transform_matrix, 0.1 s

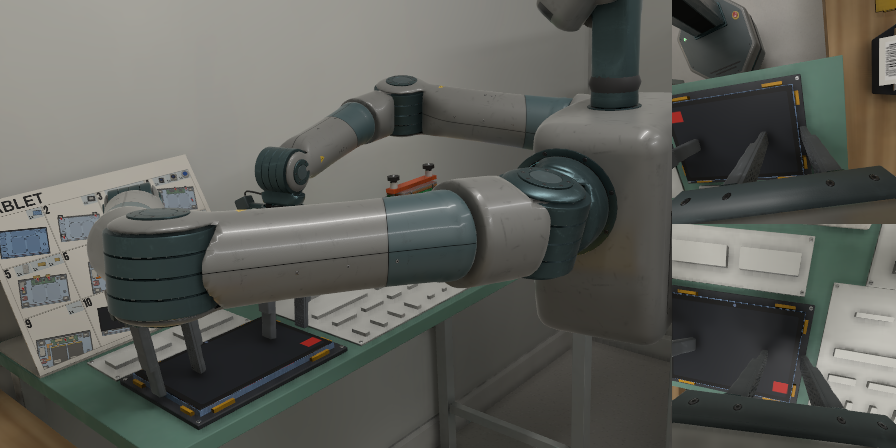R 527 176 25, 2 10 -99, -17 -98 -10, 60. L 563 385 25, -2 -10 -99, 17 98 -10, 60. Base. Camera -238 1055 548, 57 -77 -29, -82 -57 -8
right matrix: 0.985 -0.170 0.018 0.527 -0.171 -0.980 0.103 0.176 0.000 -0.104 -0.995 0.025; gripper: 0.060
left matrix: -0.985 0.171 -0.016 0.563 0.172 0.980 -0.104 0.385 -0.002 -0.105 -0.994 0.025; gripper: 0.060
base: 0.000 0.000 0.000

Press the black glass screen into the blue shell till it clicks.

right matrix: 0.985 -0.169 0.018 0.527 -0.170 -0.980 0.102 0.175 0.000 -0.104 -0.995 0.025
left matrix: -0.985 0.172 -0.016 0.563 0.172 0.980 -0.104 0.384 -0.002 -0.105 -0.994 0.026
